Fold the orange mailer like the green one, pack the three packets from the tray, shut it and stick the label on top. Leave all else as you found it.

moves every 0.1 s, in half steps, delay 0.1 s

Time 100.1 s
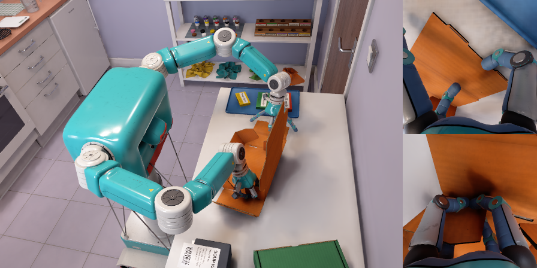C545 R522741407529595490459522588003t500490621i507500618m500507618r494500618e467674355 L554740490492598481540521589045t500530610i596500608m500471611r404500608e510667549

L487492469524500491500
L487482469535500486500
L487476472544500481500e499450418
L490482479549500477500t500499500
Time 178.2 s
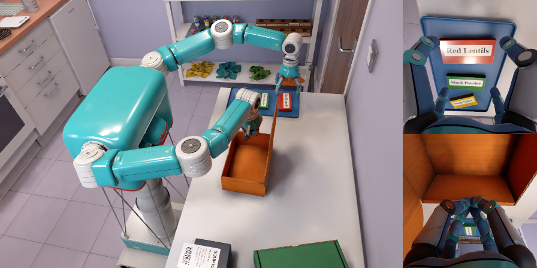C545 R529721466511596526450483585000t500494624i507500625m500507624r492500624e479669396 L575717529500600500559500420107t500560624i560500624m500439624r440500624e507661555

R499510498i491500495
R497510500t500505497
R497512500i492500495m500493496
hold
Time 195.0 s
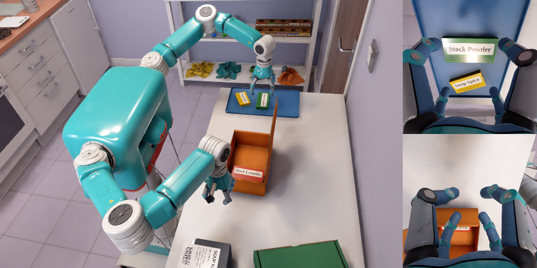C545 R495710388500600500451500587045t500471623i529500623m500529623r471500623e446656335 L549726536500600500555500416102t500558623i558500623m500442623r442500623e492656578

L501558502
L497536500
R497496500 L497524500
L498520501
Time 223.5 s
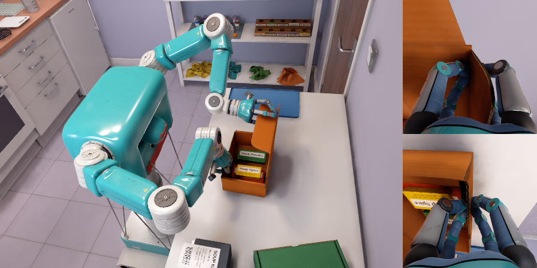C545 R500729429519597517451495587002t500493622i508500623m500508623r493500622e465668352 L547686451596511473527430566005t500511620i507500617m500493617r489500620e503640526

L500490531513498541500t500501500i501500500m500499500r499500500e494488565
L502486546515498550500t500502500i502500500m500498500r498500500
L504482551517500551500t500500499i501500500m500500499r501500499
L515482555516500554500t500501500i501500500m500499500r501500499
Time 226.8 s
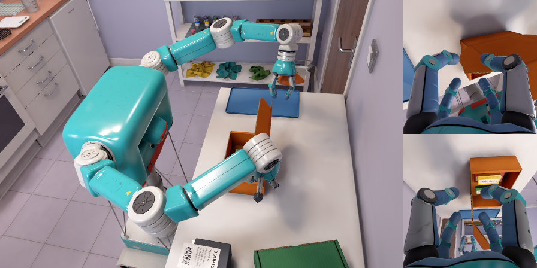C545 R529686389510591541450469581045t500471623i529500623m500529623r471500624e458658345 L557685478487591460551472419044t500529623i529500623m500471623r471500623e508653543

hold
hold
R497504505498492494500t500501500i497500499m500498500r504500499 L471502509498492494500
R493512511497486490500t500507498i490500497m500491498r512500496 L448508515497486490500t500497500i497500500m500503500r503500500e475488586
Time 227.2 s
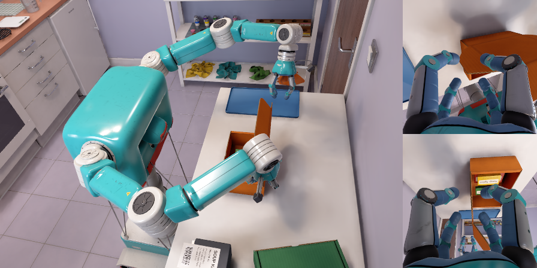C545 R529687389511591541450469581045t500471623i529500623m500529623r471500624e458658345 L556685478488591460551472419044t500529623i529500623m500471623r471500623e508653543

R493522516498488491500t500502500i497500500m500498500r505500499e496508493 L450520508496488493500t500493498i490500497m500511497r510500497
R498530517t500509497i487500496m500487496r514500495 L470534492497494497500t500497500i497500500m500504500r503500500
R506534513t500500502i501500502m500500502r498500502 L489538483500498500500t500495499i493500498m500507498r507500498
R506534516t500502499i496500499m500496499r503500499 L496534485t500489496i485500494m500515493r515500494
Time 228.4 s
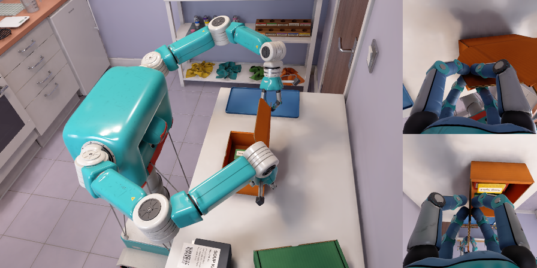C545 R530701395512590541443473577016t500484622i514500622m500513622r487500621e459665345 L548699475495591458556468424005t500510618i509500618m500492618r492500618e506656554

Rt500504499i495500498m500494498r505500498 Lt500498499i491500495m500508496r507500497
Rt500515492i478500487m500478487r522500487 Lt500483490i476500483m500524483r523500484
Rt500504498i494500498m500495498r506500498 Lt500478486i471500478m500528478r528500478
Rt500508496i490500494m500489494r511500494 Lt500484490i474500480m500525480r524500481
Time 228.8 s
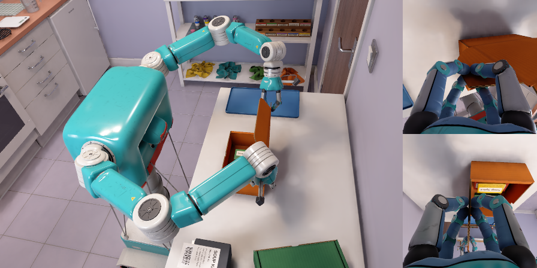C545 R530701395512590541443473577004t500491620i508500620m500508620r491500620e459665345 L548699475495591458556468424003t500509619i509500619m500492619r492500618e506656554

Rt500494504i507500504m500508504r494500504 L498496501t500486490
Rt500498501i501500501m500501500r500500501 Li475500480
R497498500500504500500t500508496i487500493m500486492r514500492 L497496500499496498500t500485489
R494498502500508500500t500519487i473500480m500472479r528500479 L496496501499492498500
R488500505499516498500t500520485i471500476m500471476r529500475 L488496502499484498500
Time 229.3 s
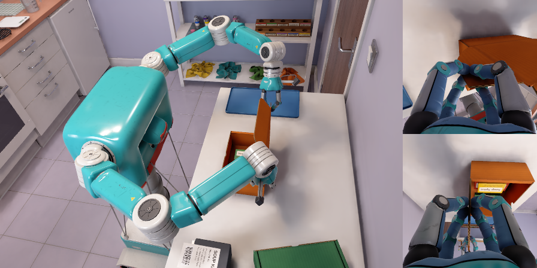C545 R530701396513590541445473579003t500491620i508500620m500508620r491500621e458665344 L547699475496591458558468425003t500508619i509500619m500492619r492500619e505656555

R485500507499528498500 L483498501500472497500
R479500510499540498500t500517487i473500477 L474500501499460498500
R476502512502548496500e468482474 L472500500496452498500
R473504515503550495500i474500478 L470502499495450497500
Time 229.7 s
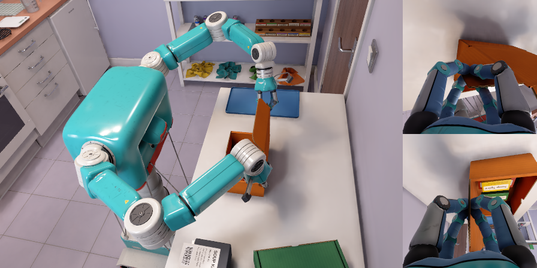C545 R526701397525590535468473591002t500492620i507500620m500508620r492500620e453662339 L543699475509590458575466444002t500508619i509500619m500492619r492500619e502652561

R474504516503552495500 L471502496493448498500
R476504518506552495500 L471504493490446501500
R478506521510552497500 L471504490490446501500
R481506521510552497500 L473504489488448502500e490476498
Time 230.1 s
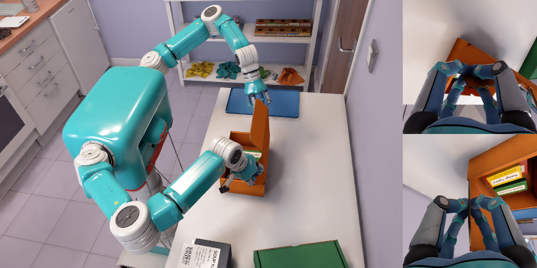C545 R521702400540587527503469595002t500492620i507500620m500508620r492500620e448659336 L537700474527587459590462478002t500508619i509500619m500492619r492500619e499647563

R484506524512552495500 L476504486486448502500e494478492
R485506526513552494500 L477504485483448501500e498484488
R488506526516552494500 L477504482481448503500e503488482
R492504528516550492500 L482504481480450501500
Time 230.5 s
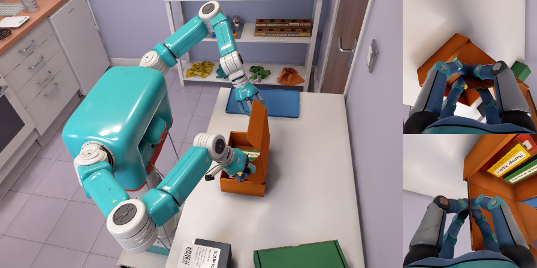C545 R518702405553583518536459584002t500492619i507500620m500508620r492500620e448657337 L533701470541583462591463517002t500507618i509500619m500492619r492500619e498643561

R493504529516550492500t500516489r528501476 L483504480480450498500t500487490
R496504529515548490500 L485502479482452497500
R497504528514546488500 L485504479481454495500
R492508525512538483500 L482512484480464485500
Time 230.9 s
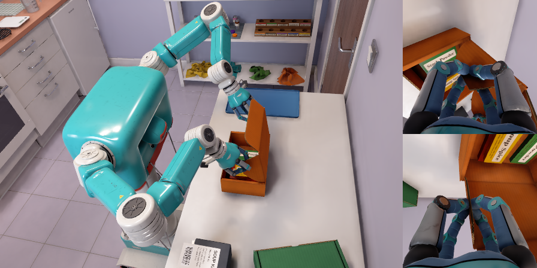C545 R517703410563578506559448561002t500493619i507500620m500508620r492500620e454658342 L529702466556577469578465552001t500507618i509500619m500492619r492500619e501642553

R487516522508528475500e525514521 L474520493481478477500
R476526515503514469500 L469530503484492472500
R469534510497500466500 L465540508488502471500r525500480e525558489
R470534507494494474500 L468544511497508474500e527574495
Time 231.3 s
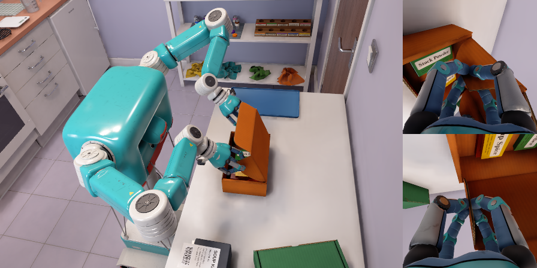C545 R512709413578562498554434553002t500492620i507500620m500508620r492500620e458663344 L524707466572561468565456562002t500507618i509500619m500492619r492500619e505649548

R475528505493494485500i474501479m499472476r528501477 L473542512503510482500e522566498
R484522503492494491500i474501478m499472475r528501476 L484526508504506492500e513544500
R487520500492494494500i474501478m499472476r528501477 L491514505502502499500e504518499
R492512499i474501478m499472476r528501477 Le501506502
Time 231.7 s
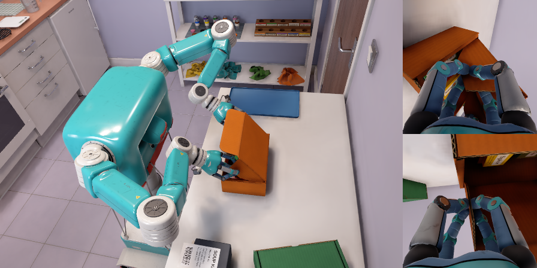C545 R509714414584555498546433558002t500492620i507500620m500508620r492500620e459667345 L521712468577554466562449559002t500507617i509500619m500492619r492500619e508657547

R496506501498498501500i474501478m499472476r528501476 Lt500488492m500526479
Ri474501478m499472476r528501477
R497504500i474502478m499472476r528502477
Rt500515489i474502477m499471475r528502476 Lt500491495i480500486m500520485r519500486
Ri474502478m499471475r528502476 Lt500497498i493500496m500508496r507500496
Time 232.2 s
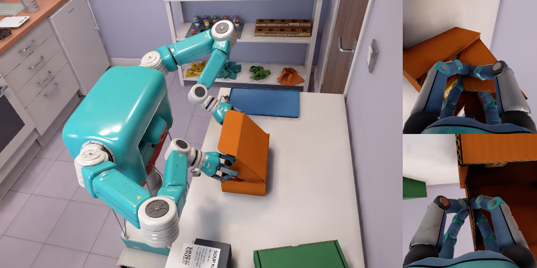C545 R508715413585553498544433560002t500492620i507500620m500508620r492500620e459668345 L521713468577555466562448559002t500507618i509500619m500492620r492500619e508658547

Ri474502478m499471475r528502476 Lt500501500i501500500m500499500r499500500e499512506
Ri474502478m499471475r528502477 L500498500503500500500t500502500i502500500m500498500r498500500e504522505
Ri474502478m499471475r528502477 L501496502504498499500t500503500i503500500m500497500r497500500e503518497
Ri474502478m499471475r528502477 L500496500504498499500t500504500i504500500m500496500r496500500
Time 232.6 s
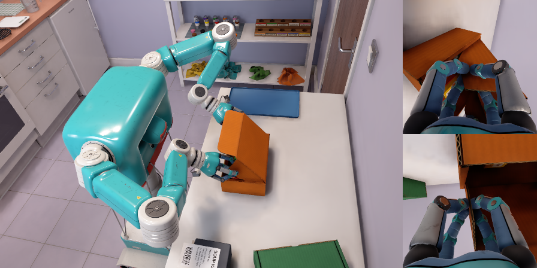C545 R508715414584553498544433560002t500492620i507500620m500508620r492500620e459669345 L521713468577555468562447558006t500510618i511500619m500490620r490500619e509661547

Ri474502478m499471475r528502477 L498494501506498498500t500518503i517500502m500482501r482500502
Ri474502477m499471474r528502476 L496492501507496499500t500523504i521500503m500482502r480500503
Ri474502477m499471474r528502476 L487494503505496503500t500517504i517500503m500485502r484500503
Ri474502477m499471474r528502476 L468490508506494513500t500507502i508500502m500492502r492500502
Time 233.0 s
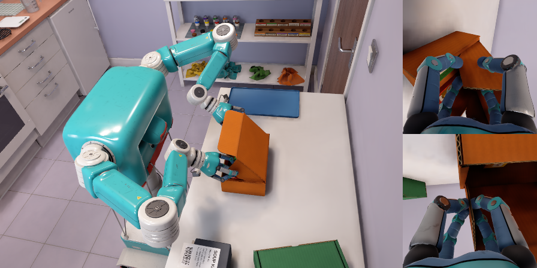C545 R508715414584553498544433560002t500492620i507500620m500508620r492500620e459669345 L520712468578557472561445557042t500530622i528500622m500474622r473500622e509660545

Ri474502478m498471475r528502477 L452484514506492523500
Ri474502478m498471475r528502477 L443482513505490527500m500498501
Ri474502477m498471474r528502476 L447484521506490529500e493474501
Ri474502477m498471474r528502476 L477486550509494529500r499500500e481476555
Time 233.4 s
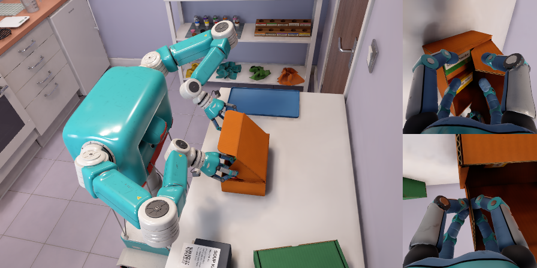C545 R508715414584554498544433560002t500492620i507500620m500508620r492500620e459669345 L508710472567572480567455559047t500531623i531500623m500470623r470500623e508655544

Ri474502477m498471474r528502476 L511488582511496532500e463484609
Ri474502477m498471474r528502476 L536490584511498532500e455492621
Rt499515490i474503478m498471475r528503477 L555486563510500534500
Rt499515490i474503477m498471474r528503477 L577480527507502536500
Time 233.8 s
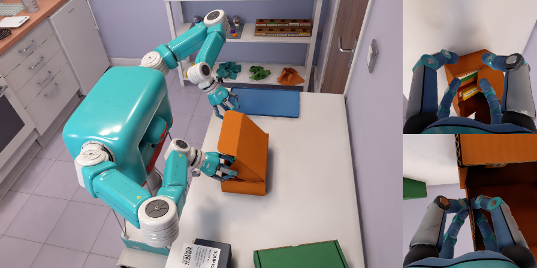C545 R508715414584554498544433560002t500492620i507500620m500508620r492500620e459669345 L514708488548587487575468558047t500531623i531500623m500470623r470500623e500653566

Rt499515490i474503478m498471474r528503477 L592476498505502537500
Rt499515490i474503478m498471474r528503477 L596478475508502535500
Ri474503478m498471474r528503477 L594482460511500535500
Ri474503478m498471474r528503477 L585484449513500534500
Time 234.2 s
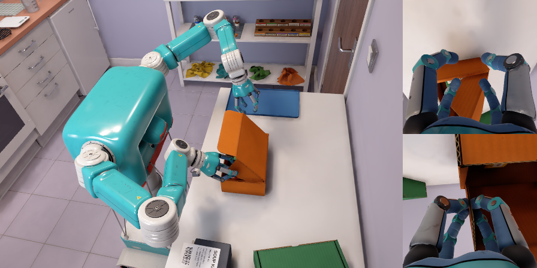C545 R508715414584554498544433560002t500492620i507500620m500508620r492500620e459669345 L534704484521597491582487556047t500531623i531500623m500470623r470500623e504654559

Ri474503478m498471474r528503477 L575486443513500531500e533498384
Rt499514490i474503478m498471474r528503477 L553488432511500525500e524494376
Rt499514490i474503478m498471474r528503477 L531488422508500519500
Rt499514490i474503478m498471474r528503477 L503490414506498513500
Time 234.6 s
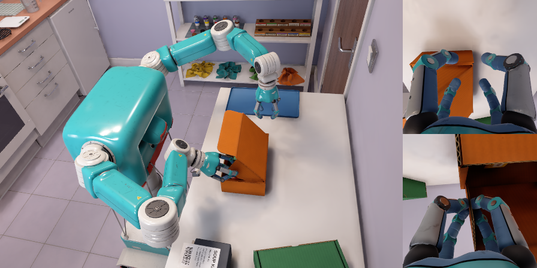C545 R508715414584554498544433560002t500492620i507500620m500508620r492500620e459669345 L545702470500600499584500555047t500531623i531500623m500470623r470500623e509654533

Rt499514490i474503478m498471474r528503477 L481494406504498507500
Rt499514490i474503477m498471473r528503476 L470494402
Rt499514490i474503477m498471473r528503476 L468494402501500502500
Ri474503478m498471474r528503477 L470498421500500503500
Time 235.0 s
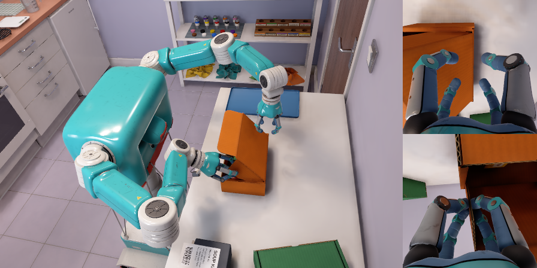C545 R508715414584554498544433560002t500492620i507500620m500508620r492500620e459669345 L540701449496600501583503555047t500531623i531500623m500470623r470500623e507655511

Ri474503478m498471474r528503477 L474502444
Rt499514490i474503477m498471473r528503476 L479504468
Rt499514491i474503478m498470474r528503477 L482506481
Rt499514491i474503478m498470473r527503477 L483508488500500500500
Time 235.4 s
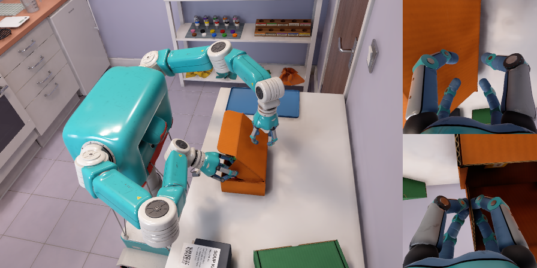C545 R508715414584554498544433560002t500492620i507500620m500508620r492500620e459669345 L535703440495600501583504555047t500531623i531500623m500470623r469500623e505656504

Rt499514491i474503478m498470473r527503477 L484508490
Rt499514491i474503478m498470473r528503477 L489504493
Ri474503478m498470473r528503477
Ri474503478m498470473r527503477 L498498501
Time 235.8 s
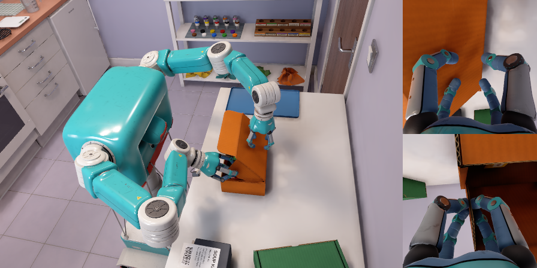C545 R508715414584554498544433560002t500492620i507500620m500508620r492500620e459669345 L533704439495600501583504555047t500531623i531500623m500470623r470500623e505657503

Rt499514491i474503478m498470473r527503477
Rt499512492i477502482m498474478r524502481
Rt500505497i490501493m499488492r511502493 L497500503500498500500
Rt500499500i501500500m500501500r499500500 L495500504
R500500500497498503500t500498500i502500500m500502500r498500500 L495500504500498500500
R502500499495498504500t500497500i503500500m500503500r497500500
